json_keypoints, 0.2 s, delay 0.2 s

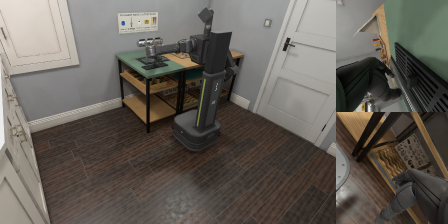R 163 -301 421, -7 -18 -98, 99 13 -10, 81, tips 13 -10 103, 18 89 104, 3 90 105, -11 90 102, -24 88 86. L 516 224 828, 83 -1 -56, 1 100 0, 18, tips 13 -18 104, 13 -61 105, 5 -37 63, -8 -34 56, -18 -32 50. Base. Camera -1212 1357 1515, 66 -51 -55, -58 -81 5
{"right": {"points": [171.4, -278.9, 539.0, 113.2, -307.3, 426.2, 212.5, -294.4, 416.5], "thumb": [12.7, -10.4, 103.3], "index": [17.7, 89.0, 104.2], "middle": [3.4, 89.7, 105.3], "ring": [-10.5, 90.0, 102.2], "little": [-23.6, 87.9, 85.7]}, "left": {"points": [416.0, 225.3, 894.5, 515.8, 243.2, 827.6, 515.4, 205.0, 827.6], "thumb": [12.7, -17.9, 104.2], "index": [13.0, -60.8, 105.4], "middle": [5.2, -36.6, 62.7], "ring": [-8.3, -33.8, 55.9], "little": [-18.3, -32.5, 50.5]}, "base": [0.0, 0.0, 0.000]}

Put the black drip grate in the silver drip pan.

{"right": {"points": [171.2, -279.1, 539.0, 113.0, -307.5, 426.1, 212.3, -294.5, 416.5], "thumb": [12.5, -10.3, 103.3], "index": [17.8, 89.0, 104.3], "middle": [3.3, 89.6, 105.3], "ring": [-10.6, 89.9, 102.2], "little": [-23.7, 87.8, 85.8]}, "left": {"points": [419.2, 229.3, 880.1, 518.6, 249.9, 813.1, 519.1, 211.4, 813.2], "thumb": [12.7, -16.9, 104.4], "index": [12.9, -61.1, 105.4], "middle": [5.1, -36.6, 62.9], "little": [-18.2, -32.5, 50.6]}, "base": [0.0, 0.2, 0.000]}
